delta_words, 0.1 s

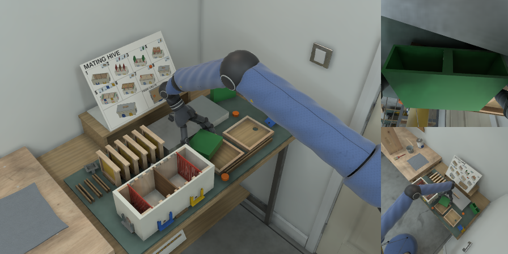R 34 1124 1171, 51 81 -29, 50 -1 86, 143, tips 0 -84 177, 15 82 178, -15 82 178. Base. Camera 1189, -1 66 75, 100 1 0

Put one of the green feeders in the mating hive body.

R right 1 down 3 tipaway 0 open 1t500500500i500500500m500500500 B500500500
